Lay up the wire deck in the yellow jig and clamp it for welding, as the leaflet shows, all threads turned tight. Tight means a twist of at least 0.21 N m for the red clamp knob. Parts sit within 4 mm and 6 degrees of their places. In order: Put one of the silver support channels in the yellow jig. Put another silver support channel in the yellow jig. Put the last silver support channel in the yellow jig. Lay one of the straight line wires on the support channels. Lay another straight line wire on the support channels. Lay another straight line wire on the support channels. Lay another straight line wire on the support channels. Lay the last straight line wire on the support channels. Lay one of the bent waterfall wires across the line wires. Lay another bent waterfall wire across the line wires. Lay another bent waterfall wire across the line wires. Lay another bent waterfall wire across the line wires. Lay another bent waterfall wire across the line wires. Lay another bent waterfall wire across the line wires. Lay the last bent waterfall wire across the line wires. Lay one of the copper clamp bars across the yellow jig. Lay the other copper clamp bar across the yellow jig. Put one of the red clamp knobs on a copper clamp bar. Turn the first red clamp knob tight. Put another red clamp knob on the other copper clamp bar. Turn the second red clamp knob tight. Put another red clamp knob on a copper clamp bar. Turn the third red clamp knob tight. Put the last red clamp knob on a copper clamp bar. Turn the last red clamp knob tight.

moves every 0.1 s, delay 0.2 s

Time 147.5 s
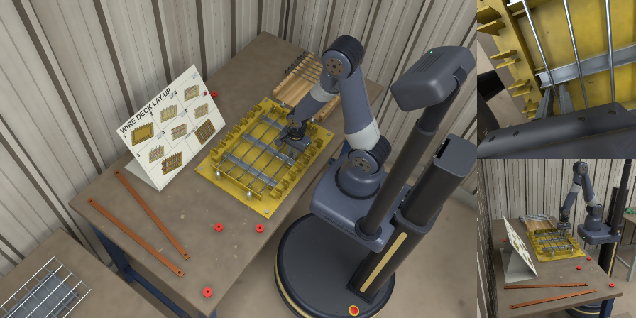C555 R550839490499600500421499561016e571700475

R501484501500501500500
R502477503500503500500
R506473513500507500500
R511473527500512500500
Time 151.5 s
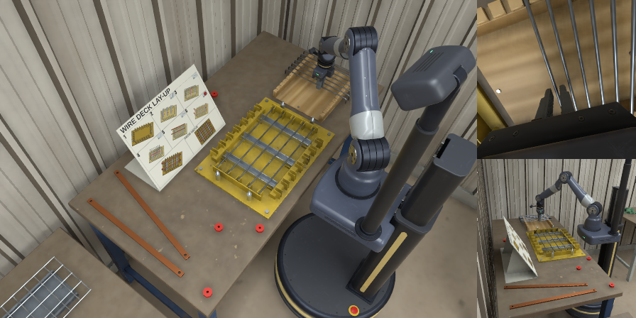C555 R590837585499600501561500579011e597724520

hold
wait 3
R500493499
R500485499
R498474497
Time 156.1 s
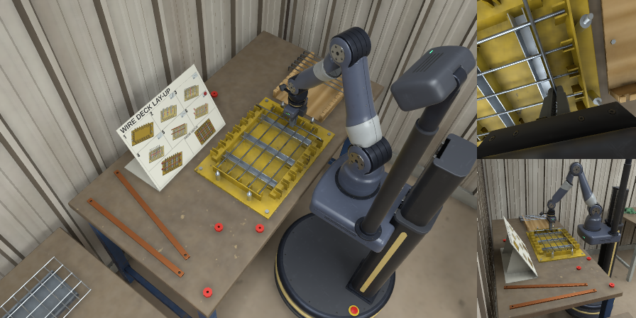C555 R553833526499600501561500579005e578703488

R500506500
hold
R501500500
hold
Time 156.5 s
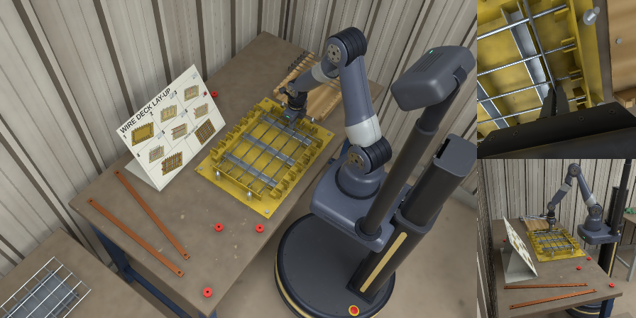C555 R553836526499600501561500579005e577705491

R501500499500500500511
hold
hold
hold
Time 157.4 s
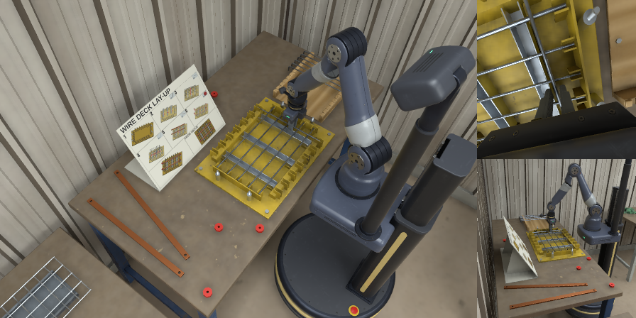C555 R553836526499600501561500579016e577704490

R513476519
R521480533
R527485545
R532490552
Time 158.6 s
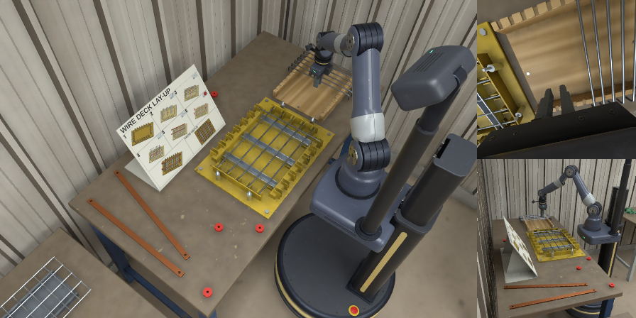C555 R585821575499600500561500579016e596712508

R511505518
R505508508
hold
R500501500
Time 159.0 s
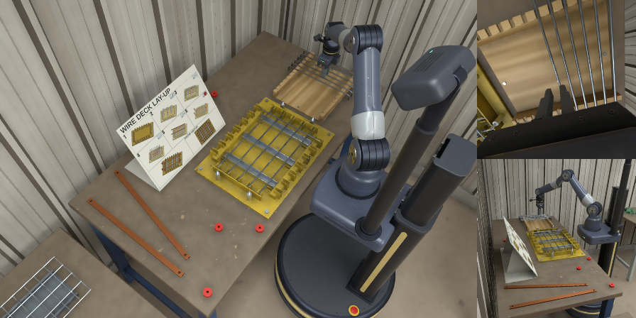C555 R594823589499600500561500579016e600720517

hold
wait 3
R500499498
hold
hold
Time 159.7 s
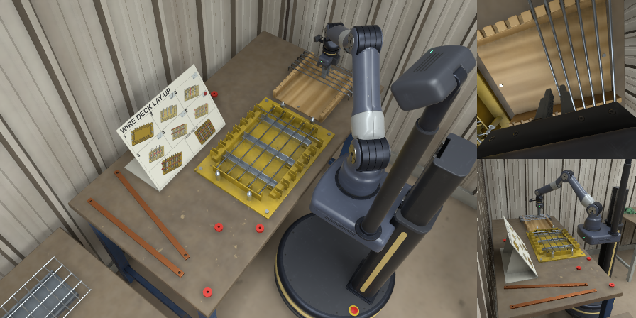C555 R594824590499600501561500579016e600721518

hold
R500503499
R500508499
R500515499
R500519499
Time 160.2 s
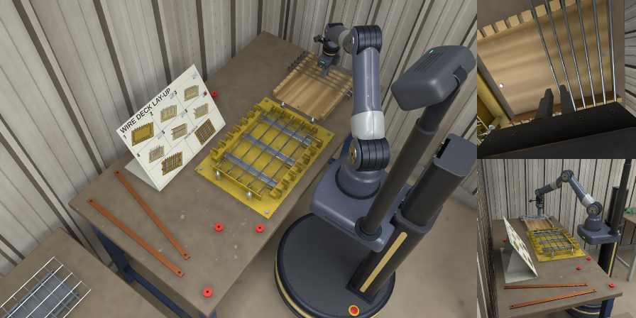C555 R594825590499600501561500579016e600721518

R500518499
R500515499
R500513499
R500509499500500500484
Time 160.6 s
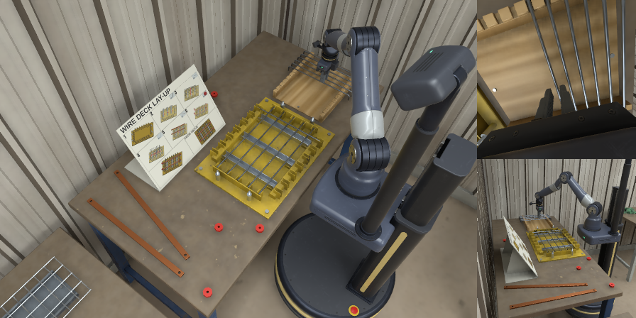C555 R594832590499600501561500579016e599725521

hold
hold
R500500499
hold
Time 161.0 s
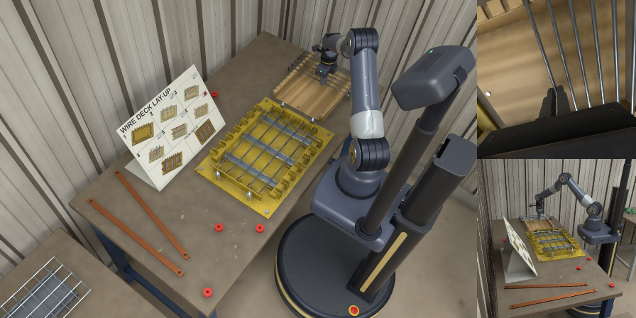C555 R594836590500600501561500579006e599727523

hold
R500494499
R500487499
R500475497
R499465495
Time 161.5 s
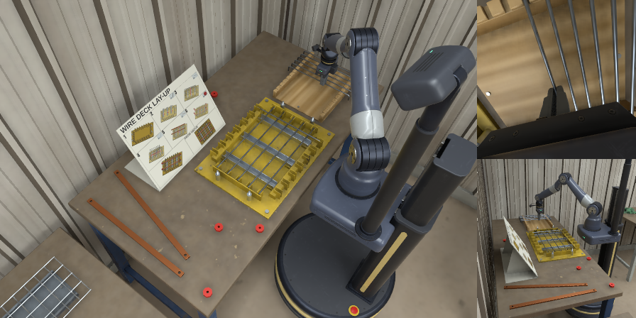C555 R594836590500600501561500579005e599727522

R497462487
R495467479
R493478468
R490490459
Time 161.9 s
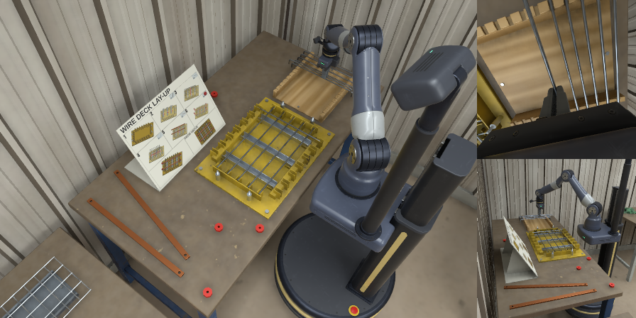C555 R593823587500600501561500579005e599719516

R485496450
R481498443
R477499442
R473500444
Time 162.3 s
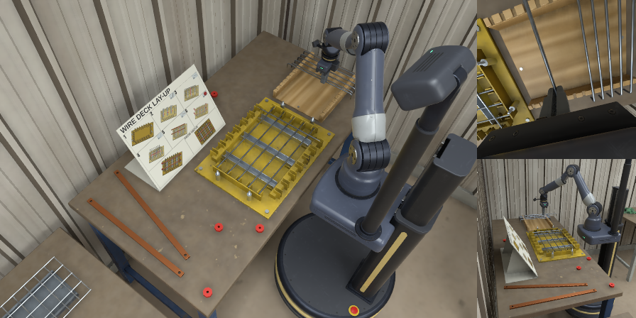C555 R588817570500600501561499579005e597708503

R470500446
R466499448
R462499450
R460499453
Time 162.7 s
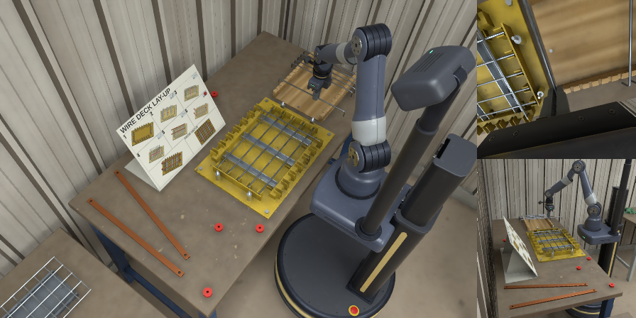C555 R576817546500600501561499579005e593699489

R458499457
R458501462
R464506470
R472511478
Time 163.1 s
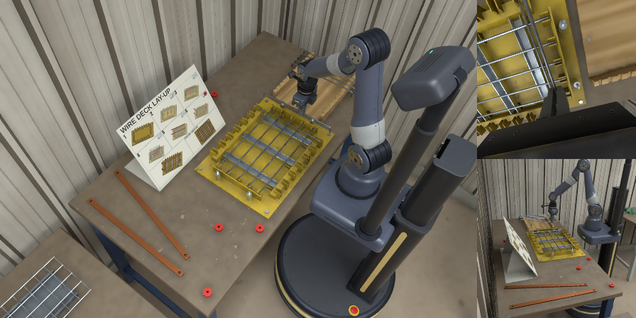C555 R558817525500600501561499579005e588696478

R484515487
R493515495
R499509500
hold
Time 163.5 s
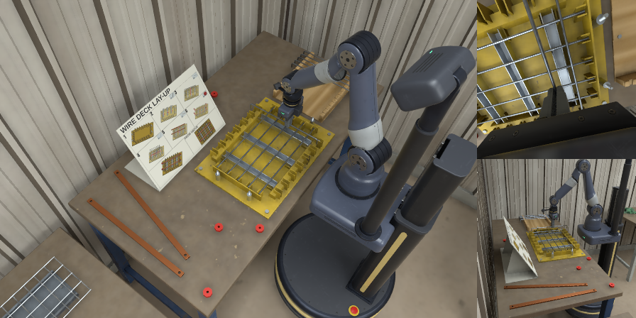C555 R546822515500600501561500579005e581697476

R501500500
hold
hold
hold
hold
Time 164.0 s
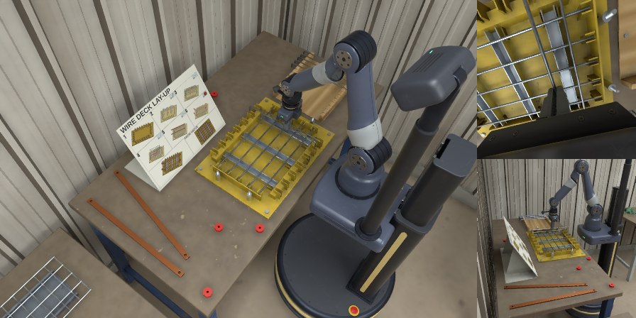C555 R546824515499600500561500579005e579698478

R501500501
hold
hold
R500499500
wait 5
R501503500
R501507500
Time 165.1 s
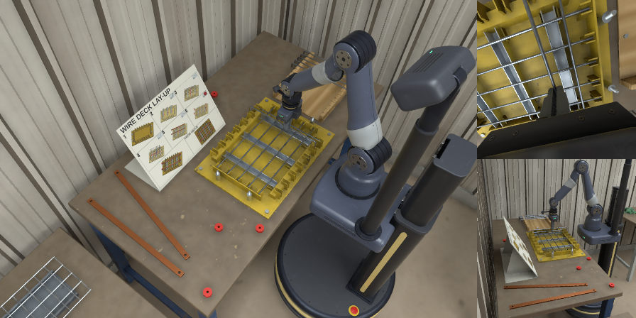C555 R546824515499600500561500579005e579698478

R501509500
R501510500
R501511500
R500511500
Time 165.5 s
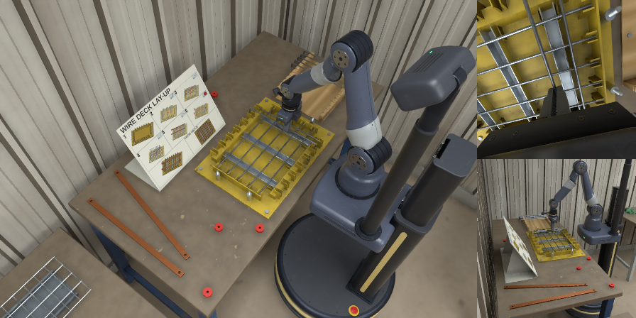C555 R546828515499600500561500579005e578699480

R501511499
R501510499
R501510500
R500510500
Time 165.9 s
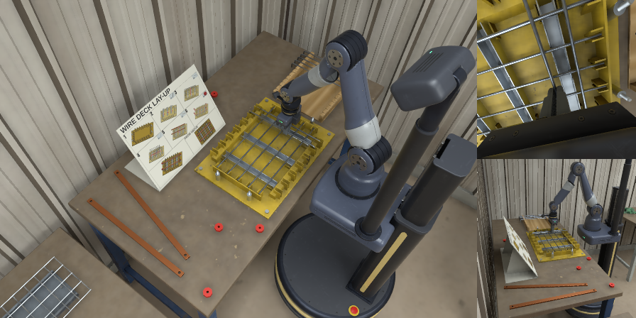C555 R546833515499600500561500579005e575702483

R500506500
hold
hold
hold
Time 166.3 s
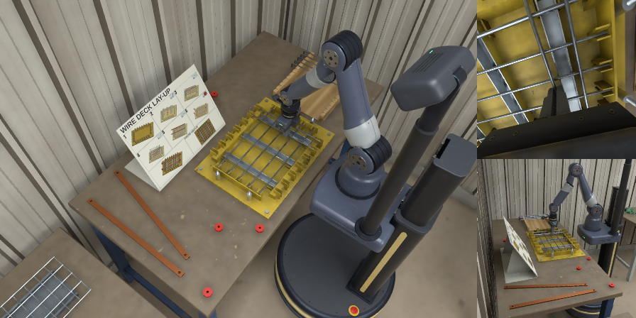C555 R546836515499600500561500579005e572704486

R501500500500500500511
hold
hold
hold
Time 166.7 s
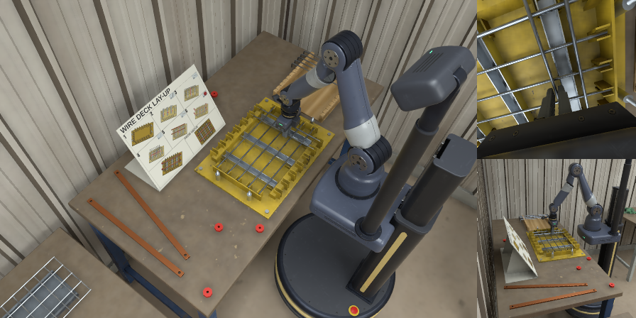C555 R546837515499600500561500579014e572704486

R500496500
R500491500
R502484501
R504477504
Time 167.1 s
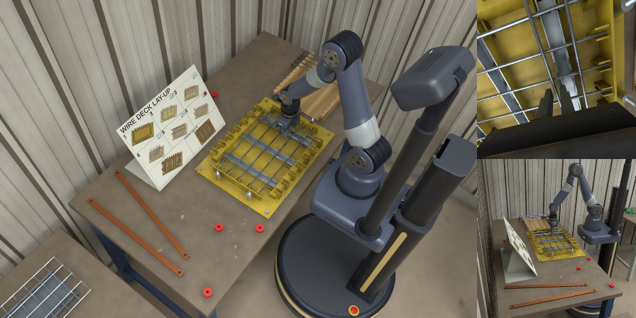C555 R546835516499600500561500579016e573704485

R510474515
R519477530
R528483544
R533489552
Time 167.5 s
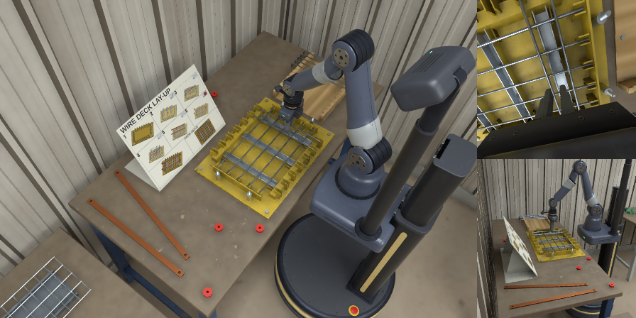C555 R549826520499600500561500579016e579700481

R536494555
R536498555
R535499556
R536500557
